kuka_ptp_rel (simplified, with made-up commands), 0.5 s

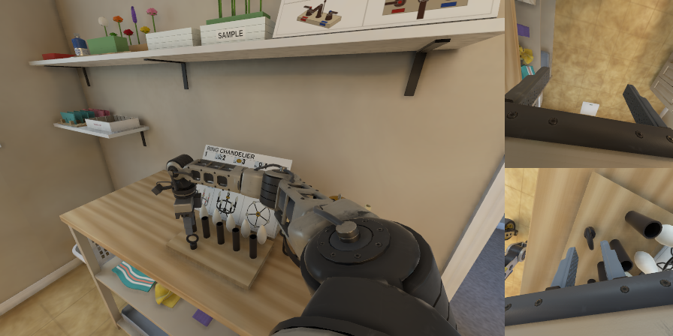R joints 62 56 -58 68 -107 91 -29, 503 -443 952, 1 0 -100, 59 -81 0, 35. L joints 149 14 -119 76 -34 98 -130, 398 67 1327, 0 0 -100, 0 100 0, 110. Torso joints 479. Base. Head -62 24. Camera 83 -82 1387, 43 -81 -41, -88 -47 0

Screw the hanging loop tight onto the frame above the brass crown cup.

R: PTP_REL {A1 -3.93, A2 -2.72, A3 -1.46, A4 -4.95, A5 -1.21, A6 -6.10, A7 -2.43}
